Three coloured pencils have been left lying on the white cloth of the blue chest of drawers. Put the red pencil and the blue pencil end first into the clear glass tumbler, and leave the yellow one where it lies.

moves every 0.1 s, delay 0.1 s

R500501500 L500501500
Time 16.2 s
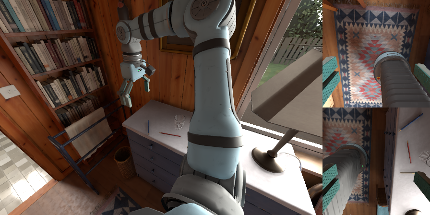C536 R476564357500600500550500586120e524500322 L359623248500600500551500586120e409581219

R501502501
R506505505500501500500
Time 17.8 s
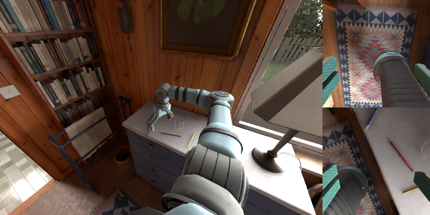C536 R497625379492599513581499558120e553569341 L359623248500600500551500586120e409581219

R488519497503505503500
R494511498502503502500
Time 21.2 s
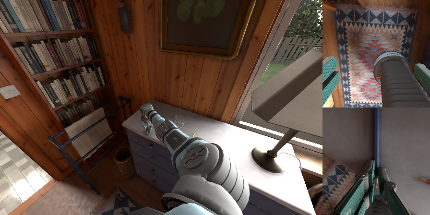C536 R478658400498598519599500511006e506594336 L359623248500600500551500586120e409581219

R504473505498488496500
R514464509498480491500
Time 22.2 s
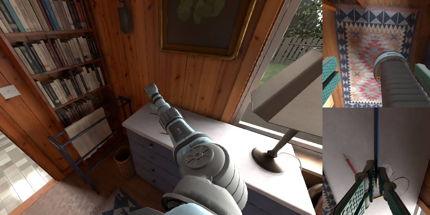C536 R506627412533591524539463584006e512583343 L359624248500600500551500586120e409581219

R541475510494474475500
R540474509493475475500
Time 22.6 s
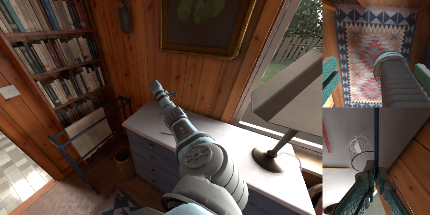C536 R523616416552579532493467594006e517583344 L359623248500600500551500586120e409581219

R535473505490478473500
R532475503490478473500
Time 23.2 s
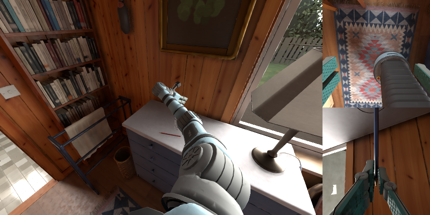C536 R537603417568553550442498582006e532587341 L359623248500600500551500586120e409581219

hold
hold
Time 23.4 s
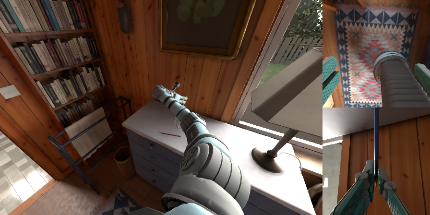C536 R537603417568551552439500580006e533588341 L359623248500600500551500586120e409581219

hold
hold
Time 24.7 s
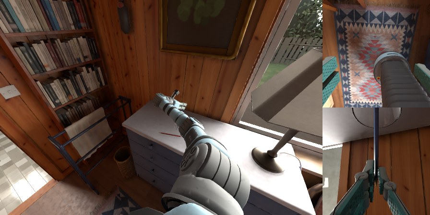C536 R537620417569551551440501580006e531595337 L359623248500600500551500586120e409581219

R499521499
R499513500
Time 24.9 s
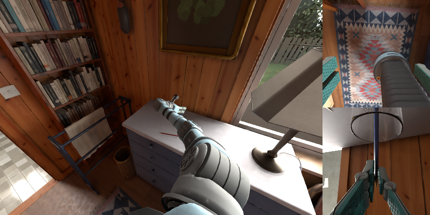C536 R537626417569551551440500580006e530597336 L359623248500600500551500586120e409581218

R499507500
hold
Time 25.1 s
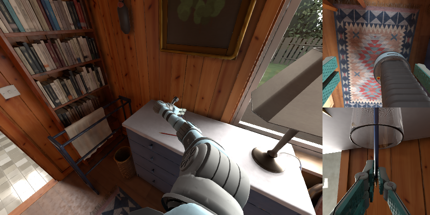C536 R537628417569551552440500580006e529597336 L359623248500600500551500586120e409581219

hold
R500502500500500500530
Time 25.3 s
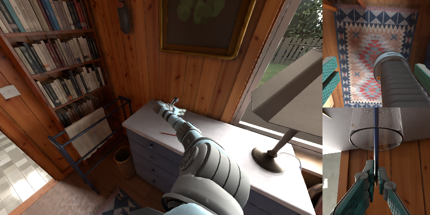C536 R537628417568551552440500580006e529597336 L359623248500600500551500586120e409581219

hold
hold
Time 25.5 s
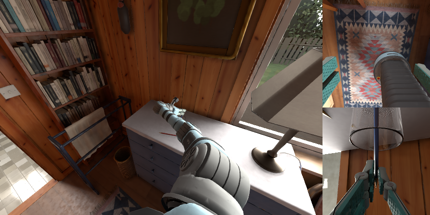C536 R537628417568551552440500580014e529597336 L359623248500600500551500586120e409581219

hold
hold
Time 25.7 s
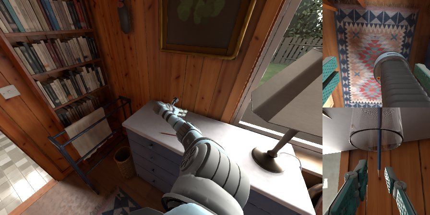C536 R537628417568551552440500580036e529597336 L359623248500600500551500586120e409581219

hold
R495496498500500501500
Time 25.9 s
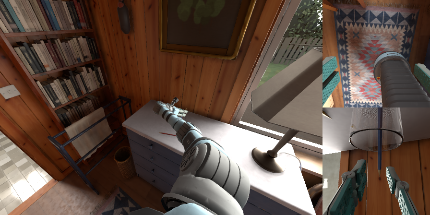C536 R537628417568551552440500580036e529597336 L359623248500600500551500586120e409581219

R485488494500501502500
R476485488499503507500
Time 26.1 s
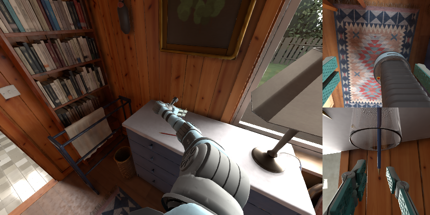C536 R534626416568552552440499580036e528597336 L359623248500600500551500586120e409581219

R470488483497507513500
R470496481496510518500
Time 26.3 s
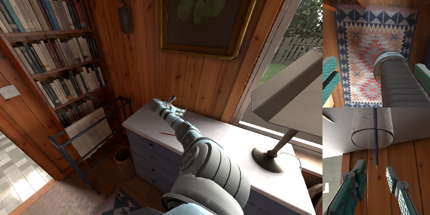C536 R528623412565559548443495582036e527596337 L359623248500600500551500586120e409581219

R475506483495512521500
R480514486494514522500
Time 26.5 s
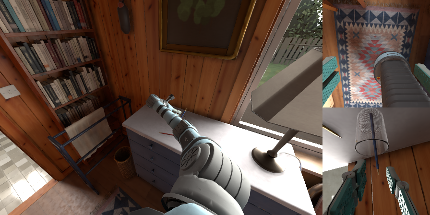C536 R523624409559569541451490587036e525595338 L359624248500600500551500586120e409581219

R483519488493515523500
R484521488493515522500
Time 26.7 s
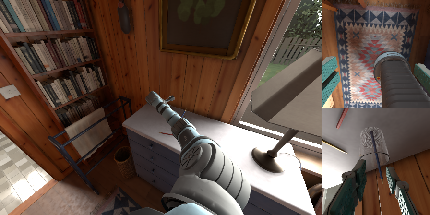C536 R519628406551580532463487592036e523593339 L359623248500600500551500586120e409581219

R484521487493516522500
R484520486493517522500
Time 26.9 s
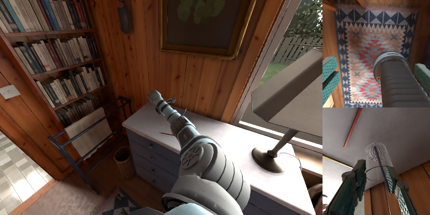C536 R516632404541588523475487596036e523591340 L359623248500600500551500586120e409581218

R483520486493518522500
R483521487492519521500
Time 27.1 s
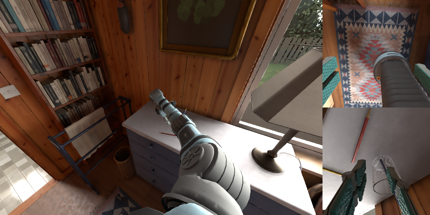C536 R512636401529595514490489599036e524590341 L359623248500600500551500586120e409581219

R484521489493520521500
R486522491494520520500
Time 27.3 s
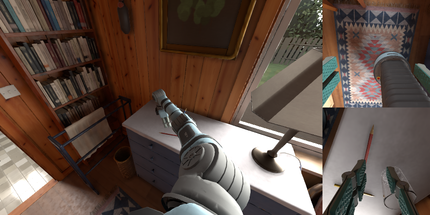C536 R509641398517598505506494600036e525589341 L359623248500600500551500586120e409581219

R491523494496517517500
R495518497498512512500
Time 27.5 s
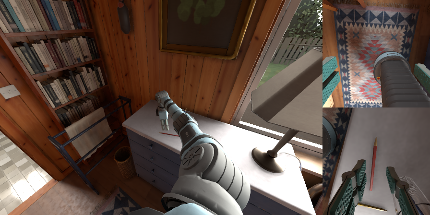C536 R506645397505600500519499598036e527589341 L359623248500600500551500586120e409581219

R498509498
hold
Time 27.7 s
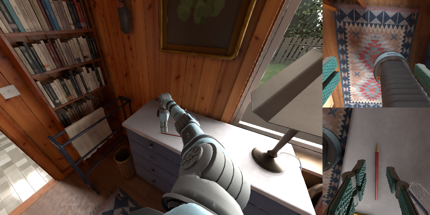C536 R506647396501600500524500597036e528589341 L359623248500600500551500586120e409581218

hold
R500501500
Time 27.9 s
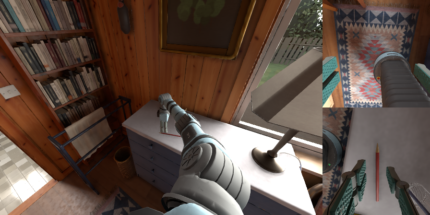C536 R506647396500600500523500597036e528589341 L359623248500600500551500586120e409581219

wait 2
R500502500
hold
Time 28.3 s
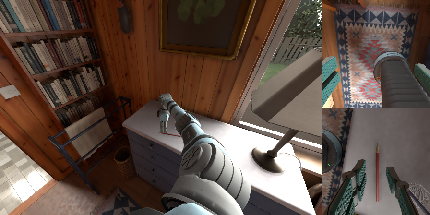C536 R506647396500600500523500597036e528589341 L359623248500600500551500586120e409581219

hold
hold
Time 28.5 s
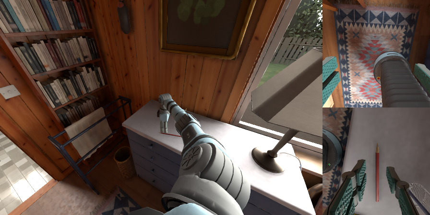C536 R506648396500600500523500597036e528589341 L359623248500600500551500586120e409581219

R500512501
R500523502500499501500
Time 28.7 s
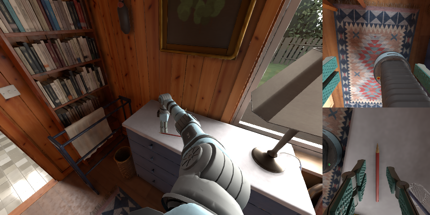C536 R506649397500600500523500597036e527590341 L359623248500600500551500586120e409581219

R500525502
R500521502
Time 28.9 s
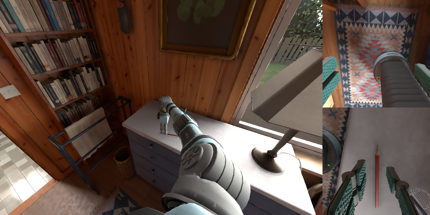C536 R506655397499600499522501597036e524590340 L359623248500600500551500586120e409581219

R500515501501500499500
R500510501
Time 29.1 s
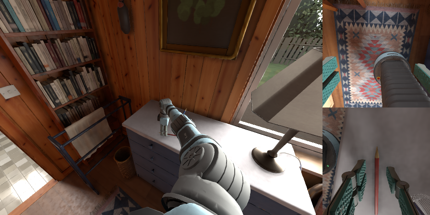C536 R506658397500600499522501597036e522590340 L359623248500600500551500586120e409581218

R500505500
R500503500
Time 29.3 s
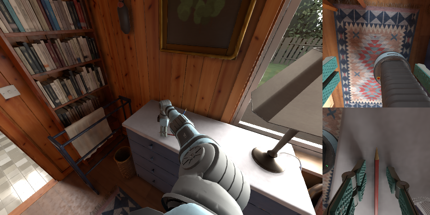C536 R506659397500600500522500597036e522591340 L359623248500600500551500586120e409581219

hold
hold
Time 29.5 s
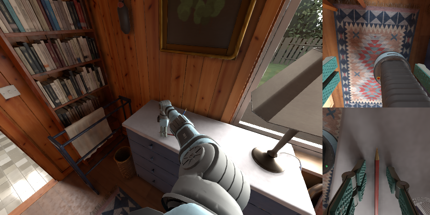C536 R506659397500600500522500597036e522591340 L359623248500600500551500586120e409581219

R500501501500500500464
hold
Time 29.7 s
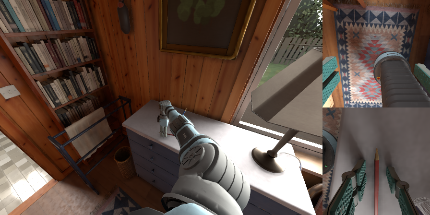C536 R506659397500600500522500597032e522591340 L359623248500600500551500586120e409581219

hold
hold
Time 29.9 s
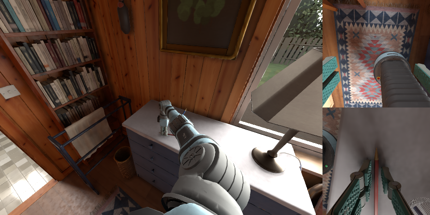C536 R506659397500600500522500597007e522590340 L359623248500600500551500586120e409581219

hold
hold
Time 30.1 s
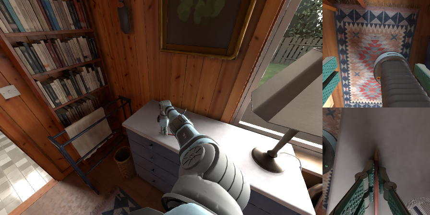C536 R506659397500600500522500597006e522590340 L359623248500600500551500586120e409581219

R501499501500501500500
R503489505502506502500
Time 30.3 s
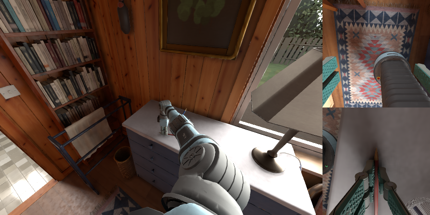C536 R506659397500600500523500597006e522590340 L359623248500600500551500586120e409581219

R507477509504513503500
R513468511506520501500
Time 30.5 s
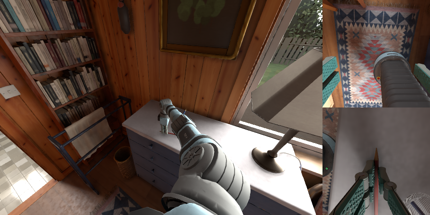C536 R507654399499600504532497595007e527590340 L359624248500600500551500586120e409581218

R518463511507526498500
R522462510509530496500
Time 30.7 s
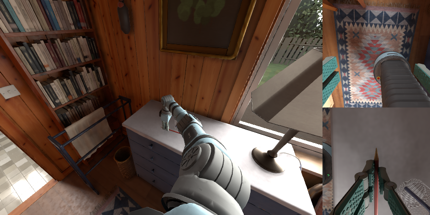C536 R510646402501600509548491587007e533588341 L359623248500600500551500586120e409581219

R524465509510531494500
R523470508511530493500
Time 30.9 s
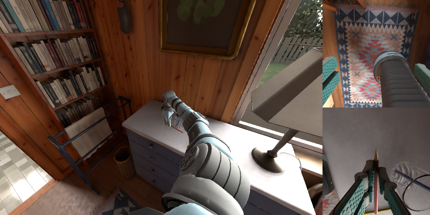C536 R515638404507598516565483574007e538586341 L359623248500600500551500586120e409581219

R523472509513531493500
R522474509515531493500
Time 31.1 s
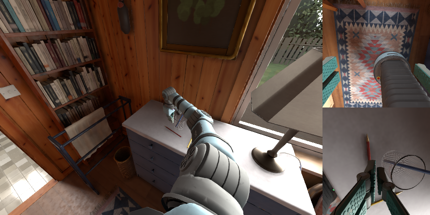C536 R520632406516596523579473556000e541583341 L359623248500600500551500586120e409581219

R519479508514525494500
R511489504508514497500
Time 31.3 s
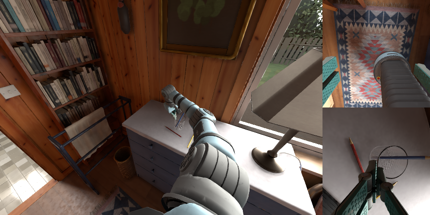C536 R524627407525592529586465537000e543582341 L359623248500600500551500586120e409581219

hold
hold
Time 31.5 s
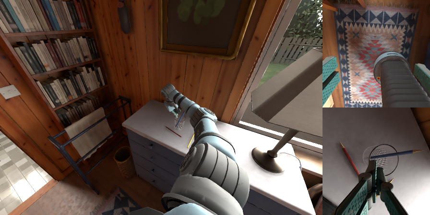C536 R525626408527592530588464532000e543582341 L359623248500600500551500586120e409581219

R499501500499499500536
R491499501497492503500
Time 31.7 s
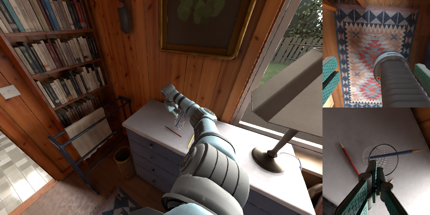C536 R525626408527592529587464533000e543582341 L359623248500600500551500586120e409581219

R482498502493483505500
R476502504491476507500
